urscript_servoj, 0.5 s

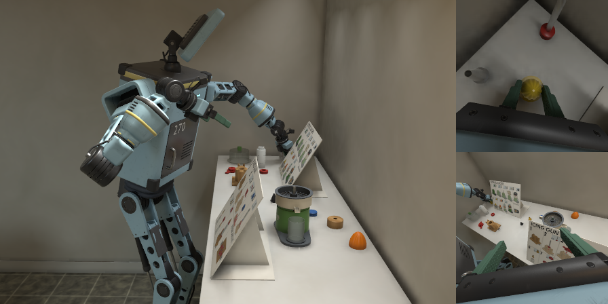R joints 36 65 15 136 -73 78 -4, 346 -253 424, 43 71 -56, 86 -52 0, 110. L joints 93 82 -126 67 -95 25 47, 359 764 21, 30 33 -89, 75 -66 1, 40. Torso joints 494. Base. Camera 927 -1585 714, -36 89 -26, 93 38 1
servoj([0.6369, 1.1272, 0.2626, 2.3814, -1.2716, 1.3695, -0.0681]) # right
rq_move(0) # right
servoj([1.6310, 1.4298, -2.2075, 1.1644, -1.6549, 0.4446, 0.8262]) # left
rq_move(162) # left
set_torso([0.494])
set_base([0.000, 0.000, 0.0000])

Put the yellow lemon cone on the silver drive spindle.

servoj([0.6346, 1.1264, 0.2658, 2.3819, -1.2712, 1.3706, -0.0685]) # right
servoj([1.7443, 1.5609, -2.1128, 1.3040, -1.7566, 0.6042, 0.7527]) # left
rq_move(252) # left
